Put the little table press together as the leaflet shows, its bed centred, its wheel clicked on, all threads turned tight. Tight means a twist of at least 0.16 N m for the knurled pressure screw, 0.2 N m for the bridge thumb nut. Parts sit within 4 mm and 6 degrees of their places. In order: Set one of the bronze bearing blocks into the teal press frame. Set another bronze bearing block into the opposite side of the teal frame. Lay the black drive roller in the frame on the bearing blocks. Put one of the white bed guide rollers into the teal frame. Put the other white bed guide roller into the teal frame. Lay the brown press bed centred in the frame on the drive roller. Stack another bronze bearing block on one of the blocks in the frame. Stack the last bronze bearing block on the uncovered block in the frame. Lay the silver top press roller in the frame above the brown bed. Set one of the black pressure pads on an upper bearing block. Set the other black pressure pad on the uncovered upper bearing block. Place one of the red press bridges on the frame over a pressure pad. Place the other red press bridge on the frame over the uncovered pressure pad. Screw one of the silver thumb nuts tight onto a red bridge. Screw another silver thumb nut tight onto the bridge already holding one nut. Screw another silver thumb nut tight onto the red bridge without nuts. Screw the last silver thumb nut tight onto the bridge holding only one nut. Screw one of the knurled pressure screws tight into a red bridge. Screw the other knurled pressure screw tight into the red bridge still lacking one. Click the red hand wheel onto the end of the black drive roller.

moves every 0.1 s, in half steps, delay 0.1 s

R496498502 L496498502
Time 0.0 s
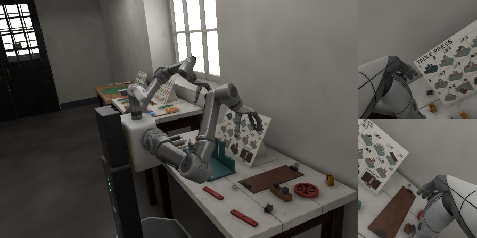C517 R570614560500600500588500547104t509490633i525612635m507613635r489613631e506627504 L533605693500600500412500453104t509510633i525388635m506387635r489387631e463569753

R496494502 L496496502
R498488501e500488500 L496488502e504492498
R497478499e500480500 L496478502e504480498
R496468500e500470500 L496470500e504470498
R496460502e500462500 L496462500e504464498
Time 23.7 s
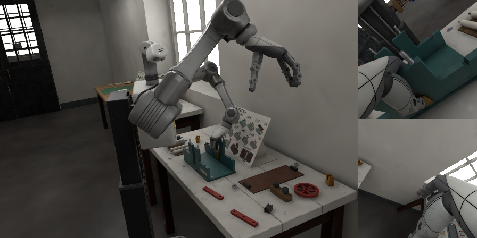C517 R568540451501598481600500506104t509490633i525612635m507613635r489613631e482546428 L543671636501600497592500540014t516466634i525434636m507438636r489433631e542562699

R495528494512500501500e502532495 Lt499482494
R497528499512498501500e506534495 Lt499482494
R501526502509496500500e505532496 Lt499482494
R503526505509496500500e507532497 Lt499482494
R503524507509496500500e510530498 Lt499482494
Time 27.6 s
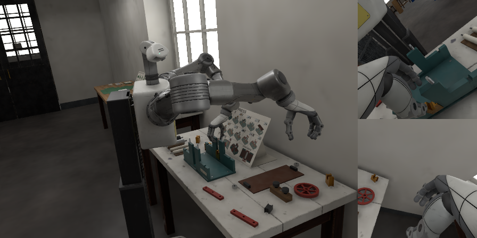C517 R608600492499600499600501504050t513519634i524584635m506586635r489587631e513533437 L543646637502600497591499541038t514477634i525422635m507422635r489421631e534544704

R566586571501506497500 L473442581499472503500e397476577
R564584572501504497500 L470478611501462502500e376506589
R563582574501504497500m500501500 L471502624501456502500
R564582572501506497500i500501500 L479514622501456502500e383524561
R567582568500506496500 L486520617501458502500e398526545
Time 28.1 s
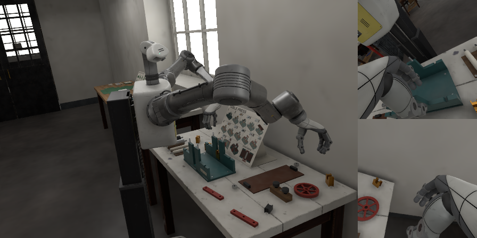C517 R627624511498600499600502499054t513516634i525586635m506586635r489587631e544536453 L537640665502600497572500570038t514477634i525422635m507422635r488421631e501544724

R571582567500506496500 L491526614503458501500
R571580568 L493530613503458501500
R570578571501504497500 L494532615503460501500
R570576571501506497500e575566591 L496534614503460501500
R571574573501506497500e567568597 L498536614503460501500
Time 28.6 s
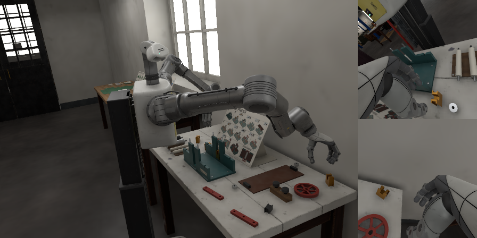C517 R646646530499600499600501495054t513516634i525586635m506586635r489587631e567551474 L535648697501600499539501592038t514477634i525422635m507422635r488421631e481548730

R571574573501504497500e558570601 L499536613502460499500
R566568566500504496500 L500536610502462499500
R560556558500504496500 L499536608502462499500
R547548544 L498536600503464501500
R535538532500502496500 L497532589503468501500
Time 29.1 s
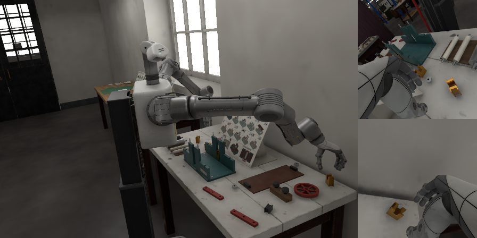C517 R664665548499600500600501492054t513516634i525586635m506586635r489587631e578569498 L535660730500600499500501600038t514477634i525422635m507422635r488421631e479554732

R522524519 L498528567502476499500
R508508507501502497500 L498524547502484499500
L498518525502490499500
R498498496 L499508507
L499500498
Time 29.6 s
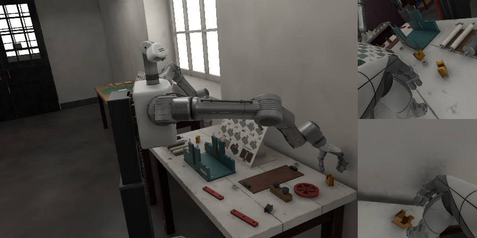C517 R666668550500600500600500490054t513516634i525586635m506586635r489587631e579573502 L535665740500600499489501599038t514477634i525422635m507422635r488421631e481559732

hold
hold
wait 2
R497498495 L499496494
R498498492
hold
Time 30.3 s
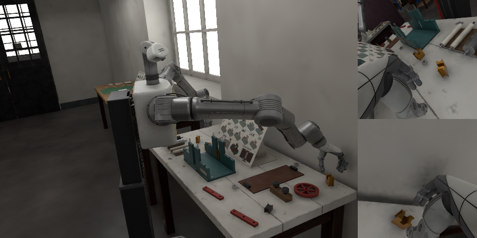C517 R666668549500600500600500490054t513516634i525586635m506586635r489587631e579573502 L535665740500600499489501599038t514477634i525422635m507422635r488421631e481559732

hold
hold
R497512508t500502500i500498500m500498500r500498500 L498498496
R499526516t501506500i500494500m500494500r500494500e504522531
R500532515498500501500t501509500i500491500m500491500r500491500
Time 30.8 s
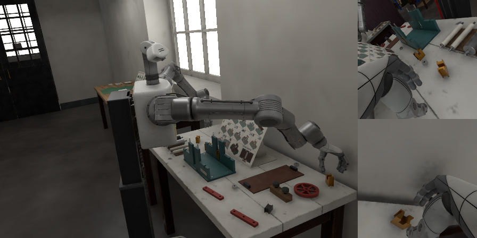C517 R666670551500600500600500490052t513516634i525585635m506585635r489586631e579575505 L535665739500600499489501599038t514477634i525422635m507422635r488421631e481559732

R500530513t502511500i500489500m500489500r500489500
R498532505t502510500i500489500m500489500r500489500
R498528501502500499500t501509500i500489500m500489500r500489500
R497516497t501509500i500489500m500489500r500489500
Rt501509501i500495500m500495500r500495500
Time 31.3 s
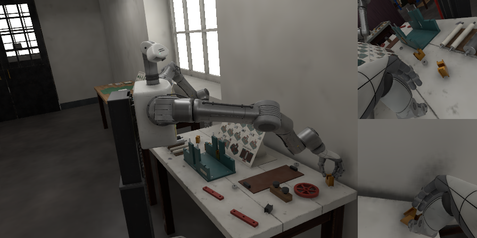C517 R667678553499600500600500490021t515531634i525569635m506568635r489569632e579582509 L535665739500600499489501599038t514477634i525422635m507422635r488421631e480559732

Rt500499500i500499500m500500499r500499500
Rt500505498i499496498m500500499r500498499
Rt501512495i499491497m500498499r500496499
R497498499t501517494i499490496m500496498
Rt501517495i499491497m500497499r500497499
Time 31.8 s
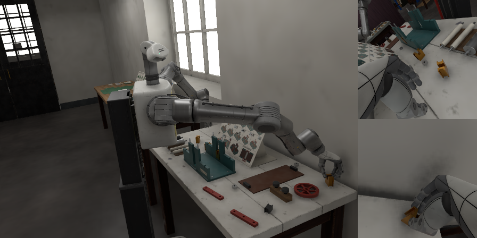C517 R667679553500600500600500490016t516533634i525566635m506564634r489566632e579582509 L535665739500600499489501599038t514477634i525422635m507422635r488421631e480559732

Rt501518495i499489497m500496499r500497499
R497494497t501517495
R495480498500498500500t501517495
R488464503499492503500t501517494i498488496m500498499r500496499
R459456521501470511500t501517495
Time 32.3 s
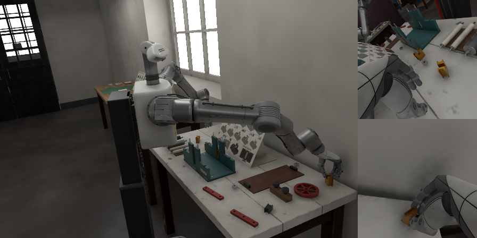C517 R666676553499600499600500492015t516533634i525566636m507562634r489566632e579579507 L535665739500600499489501599038t514477634i525422635m507422635r488421631e480559732

R427458538499446518500t501517495e501432484 Le506504499
R410462548497432521500t501517495e499424494
R403462552495426518500t501517495m500499500e501426506
R401462553497424512500t501517495e499428512
R401460553497424508500t501517495r500495498
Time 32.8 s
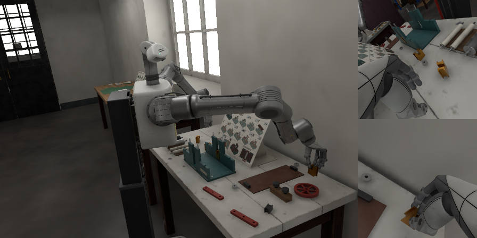C517 R643665567487599491584515551015t516533634i525566636m507562634r489566632e579559503 L535665739500600499489501599038t514477634i525422635m507422635r488421631e481559732

R398460552500426504500t501517495
R397456550503426501500t501517494e494450505
R398456547508426498500t501517494r500496499e494466496
R402456545512428497500t501517495e493470494
R411460541514436498500t501517495e495486489
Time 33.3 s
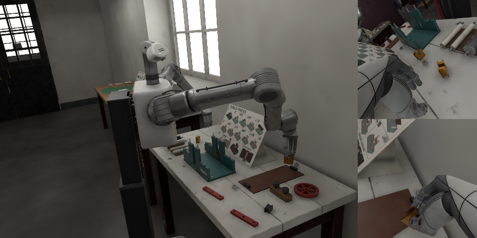C517 R619656579495599488538513592015t516533634i525566636m507562634r489566632e576547502 L535665739500600499489501599038t514477634i525422635m507422635r488421631e481559732

R426466534514446498500t501517495r500495498e497514475
R439478526515458500500t501517495e499534470
R457488516512470501500t501517495e500540471
R476494509507484501500t501517495
R490496502t501517495
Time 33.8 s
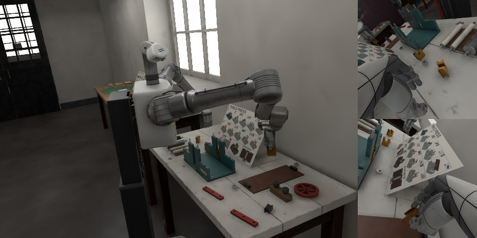C517 R604650587501600499499501600015t516533634i525566636m507562634r488566632e576551495 L535665739500600499489501599038t514477634i525422635m507422635r488421631e481559732

Rt501517495
Rt501517495
Rt501517495
Rt501517495
Rt501517495 B497497504
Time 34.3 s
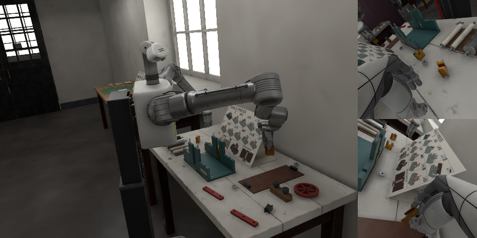C517 R604650587500600500498500600015t516533634i525566636m507562634r488566632e576551495 L535665739500600499489501599038t514477634i525422635m507422635r488421631e481559732

Rt501517495 B489489518
Rt501517494 B478479535
Rt501517494 B468470550
Rt501517495 B463464558
Rt500517495 B462463559
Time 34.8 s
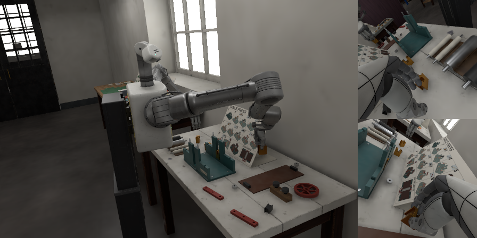C517 R590649594500600500484500599015t516533634i525566636m507562634r488566632e575551498 L500665735500600499475501597038t514477634i525422635m507422635r488421631e447558720

Rt500517495 B466467553
Rt500517495 B474475541
Rt500517495 B485486525
Rt500517495
Rt500517495m499500500
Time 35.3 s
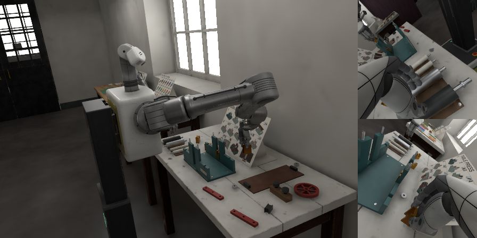C517 R577649598500600500471500596015t516533634i525566636m507562634r488566632e575552502 L470665726501600500463500593038t514477634i525422635m507422635r488421631e420560705

Rt500517495
Rt500517495
Rt500517495
Rt500517495
Rt500517495
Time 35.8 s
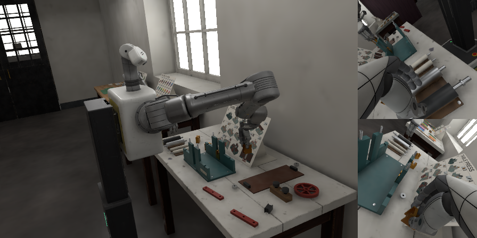C517 R577649598500600500472500596015t516533634i525566636m506562634r488566632e575551502 L470665726500600500463500593038t514477634i525422635m507422635r488421631e419559705

Rt500517494
Rt500517494
Rt500517495
R492490497500496500500t500517495 L497502499t499503500i500497500m500497500r500497500
R480476500500488500500t500517495 L497516503t499507500i500493500m500493500r500493500
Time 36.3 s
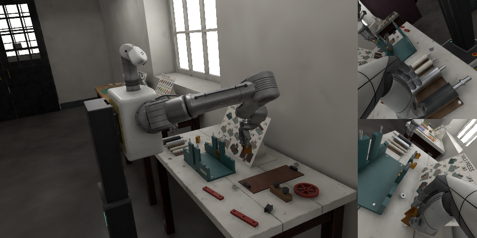C517 R577649599500600500470500595015t516533634i525566636m506562634r488566632e575551502 L470665727500600499463501593039t514477634i525422635m507421635r488421631e420559706

R458470509497472499500t500517495 L498532505t499507500i500493500m500493500r500493500
R428470520497448497500t500517495 L499540503
R404472527497432497500t499517495e503524549 L498536501
R393474530494424496500t499517495e500520571 L497518499
R386474531496422495500t499517495e496518581
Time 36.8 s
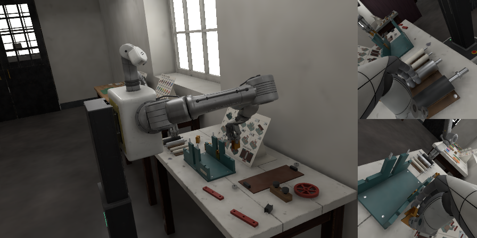C517 R557642604504600497429505570015t516533634i525566636m506562634r488566632e575555510 L470674728500600499463501593053t513484634i525415635m507414635r488414631e424565706

R385474527496422495500t499517495e490514588
R385474523496422495500t499517494e484510598
R385474523497424495500t499517494e476502601
R387474522498426496500t499517495e469500605
R391476517498428496500t499517495e465502600
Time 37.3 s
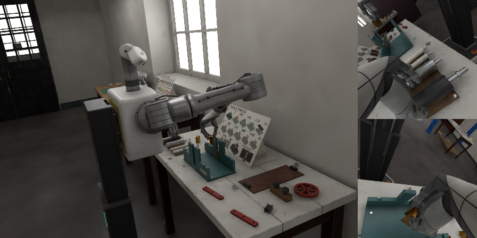C517 R527636612511599500401511505015t516533634i525566636m506562634r488566632e570556535 L470674728500600500463501593053t513484634i525415635m507414635r488414631e423565706

R400480513500434496500t499517495e461500593
R411488508500444496500t499517495e461500582
R435502503501460497500t499517495e469506561
R465520501502478499500t499517495
R488524497502492499500t499517495
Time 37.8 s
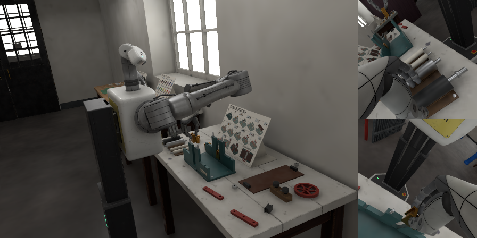C517 R507636615513599506409514461015t516533634i525566636m506562634r488566632e562556553 L470674728500600500463501593053t513484634i525415635m507414635r488414631e424565706

R497514495500498500500t499517494
R498502496t498517494
Rt498517494
Rt498517495r501496498
Rt498517495
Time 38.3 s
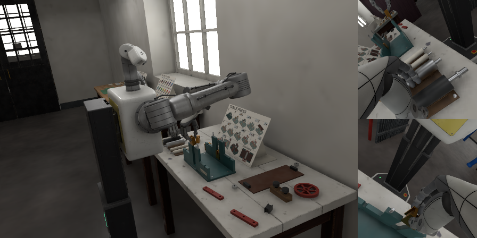C517 R507638615513599505409514460015t516533634i525566636m506562634r489566632e562558553 L470674728500600499463501593053t513484634i525415635m507414635r488414631e423565706

Rt498517495
R503500497501496502500t498517495r500497499
R505504496501492506500t498517495
R503506497t498517495
R501506497t498517495
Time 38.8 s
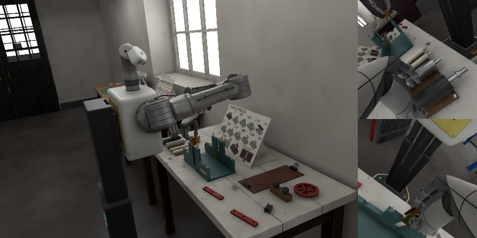C517 R507639615510599506410511457015t516533634i525566636m506562634r489566631e562560553 L470674728500600500463501593053t513484634i525415635m507414635r488414631e423565706

R499504498t498517495
R501502497t498517495
Rt498517495
R504498498501498502500t498517494
R504500500499498507500t498517494
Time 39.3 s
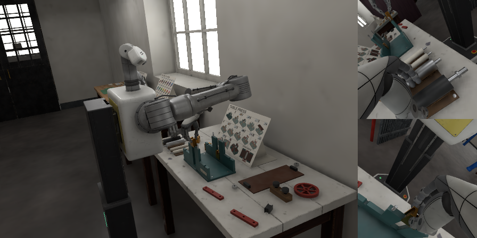C517 R508640615509599506411511457015t516533634i525566636m506562634r489566631e562561553 L470674728500600500463501593053t513484634i525415635m507414635r488414631e423565706

R504502500494500511500t498517495
R506506499493500514500t498517495
R507510501493500514500t498517495
R504506500496500511500t498517495
Rt498517495
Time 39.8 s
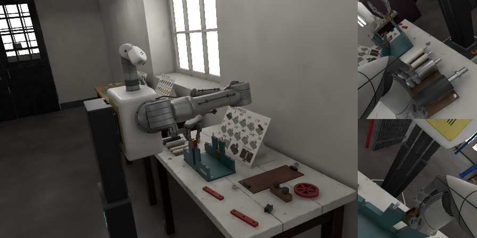C517 R509642616497600501410498456015t516533634i525566636m506562634r489566631e563569553 L470674728500600499463501593053t513484634i525415635m507414635r488414631e423565706

Rt497517495m501500500
Rt497517494
R498498496t497517494
R498510496501500497500t497517494e498500505
R498524496503502497500t497517495e496504506
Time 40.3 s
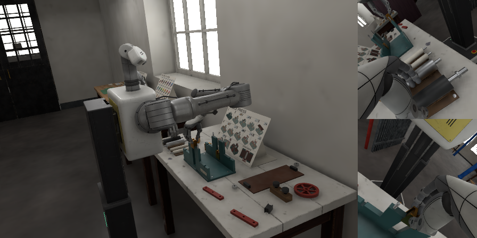C517 R509644616498600501410499456015t516533634i525566636m507562634r489566631e562569553 L470674728500600500463501593053t513484634i525415635m507414635r488414631e423565706

R498536496t497517495
R498546496t497517495
R499550498t497517495
R498552496t497517495
R498552496t497517495e491534509
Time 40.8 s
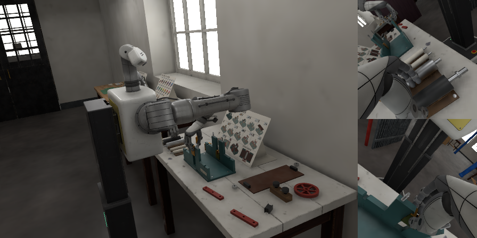C517 R509657616498600501410499457015t516533634i525566636m507562634r489566632e562577554 L470674728500600500463501593053t513484634i525415635m507414635r488414631e423565706

R498552496t497517495e488532512
R498550496t497517494e489532510
R501544497t497517494e490532507
R498530496t497517494e492524506
R498516496t497517495
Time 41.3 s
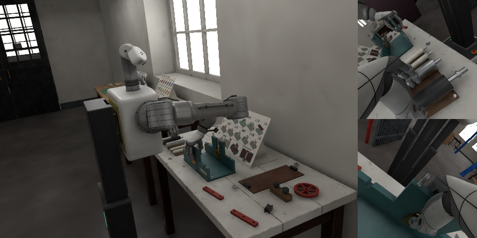C517 R509670616498600502410499457015t516533634i525566636m507562635r489566632e559584555 L470674728500600500463501593053t513484634i525415635m507414635r488414631e423565706

R498508496t497516495
Rt497516495
Rt497517495
Rt497517495
Rt498513496i499490497r500497499 L498498496
Rt499505499i500496499r500499500 L496508491501496502500
Rt500499500i500501500r500501500 L491520486503494501500
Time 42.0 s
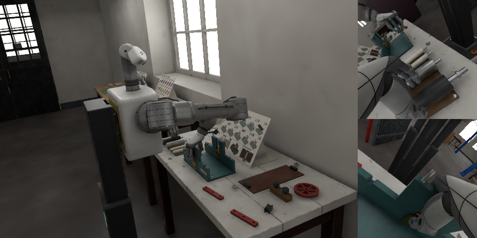C517 R509671616498600502410499457015t516533634i525566636m507562634r489566631e559585555 L470674728500600500463500593053t513484634i525415635m507414635r488414631e423565706

Rm500501500 L490530487502496499500
Ri500501500m500502500r500501500 L491530491500496500500
Rt500500499i500501500r500501500 L495530494
R499498498t500498500i500503500m500504500r500503500 L497526495
R499482498t499494500i500507500m500510501r500508500 L498514496
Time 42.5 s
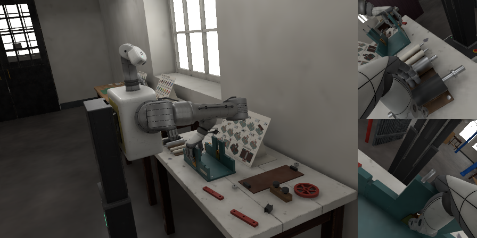C517 R509671616498600502410499457019t515531634i525568636m507564634r489568632e559585555 L468683726499600500459500591053t513484634i525415635m507415635r488414631e424570707

R498462496t499491500i500509500m500514501r500510500
R500452496t499494500m500510501
R498454496t500498500e504472500 Lm500498501
R499472498e500480504
R499490498 Lm500497501
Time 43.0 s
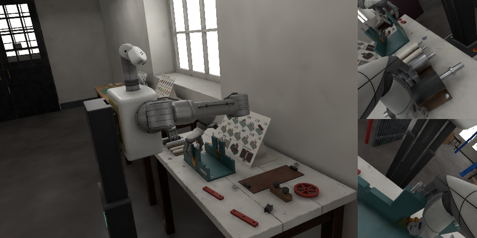C517 R509662616499600502410500457038t514523634i525578636m507577636r489578632e561579554 L468684726500600500459500591052t513484634i525415635m507416635r488414631e424571707

hold
hold
Lt500498500i500501500m500501500r500501500
Lt501495500i500505500m500505500r500505500
Lt501492500i500508500m500509499r500508500
Lt502490500i500510500m500511499r500510500
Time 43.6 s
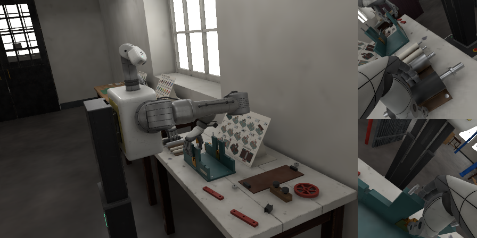C517 R509661616498600502410499457038t514524634i525578636m507577636r489578632e561579554 L468684726500600500459500591047t513481634i525418635m507418636r488417631e424571707

Lt502489500i500511500m500512500r500511500
Lt502490500i500510500m500505500r500510500
L499498498t500494498i500502499m500501499r500501500
Lt502477493i499509497m500504497r500504499
R499494498 L497494499t504462485i498517494m499509496r500507498
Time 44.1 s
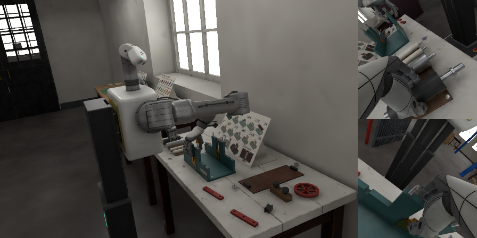C517 R509661615498600502410499457038t514524634i525578636m507577636r489578632e561579554 L468684726500600500459500591033t514475635i525426635m507425636r488425632e424571707

R499476498 L499474498t504461484i498520493m499511496
R500452496 L502448495t504460483i497523492m499514495
R500422487500498500500 L513412485t504460484
R506408471500492500500e513442485 L527382472t504460483
R525440435500474500500e518456472 L553390453t504460483
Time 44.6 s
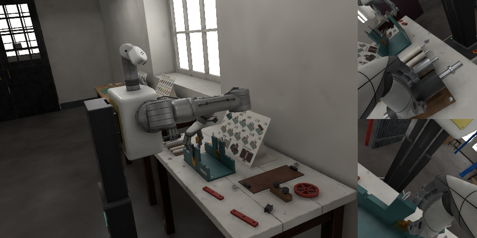C517 R510649615499600502410500456038t514524634i525578636m507577636r489578632e564569551 L470673725499600500459499591031t515473634i524426635m506426635r488425632e419560705

R544482405500456500500e524486456 L575416434t504460483r501508498
R558508392500448500500e526500446 L585436423t504460483e522478501
R564518391498448501500e524500443 L586444418t504460483e529482502
R562520392498448501500e522500443 L579448413t504460483e529486502
R562518392497446499500e521500440 L569450406t504460483e529484500
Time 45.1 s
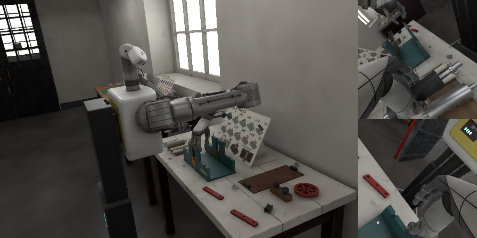C517 R525647587497600502440500420038t514524634i525578636m507577636r489578632e571566534 L493655704499600500459499591031t515473634i524426635m506426635r489425632e422552705

R565514393499446498500e518496439 L564448400t504460483
R568514394499446498500e516494431 L562448396t503460483
R570514395497446499500e514494430 L559450393t503460483
R571514397497446499500 L554452393t503460483
R573514396499446498500 L550454389t503460483
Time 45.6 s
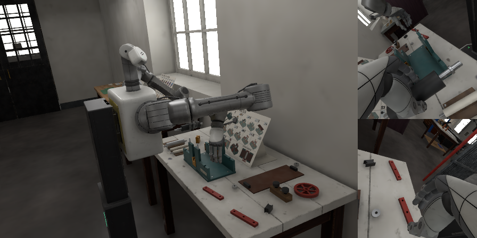C517 R542650562497600501481500402038t514524634i525578636m507577636r489578632e576564513 L508645679499600501459499591031t515473634i524426635m506426635r489425632e431547704

R571514397498448496500 L544460387t503460483
R572514398498448496500e497482409 L541462384t503460483
R570520404499450498500e492468420 L537468381t503460483
R560532419499456498500e491484434 L535478380t503460483
R546542437499466498500e493512446 L531490382t503460483r500508497
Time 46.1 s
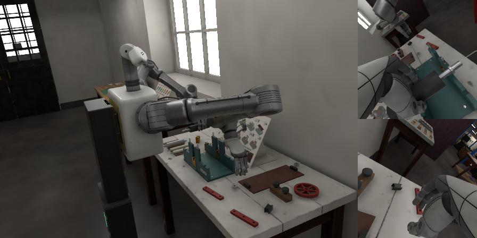C517 R562655536497600500528501404038t514524634i525578636m507577636r489578632e574559489 L520638649499600501459499591031t515473634i524426635m506426635r489425632e449543702

R527548459499478498500 L526516389t502460484
R512544479499490498500 L519542403t502460484
R503528492 L508564441t502460484r500507498
L499576478t502460484i499522493
L496566500t502460484
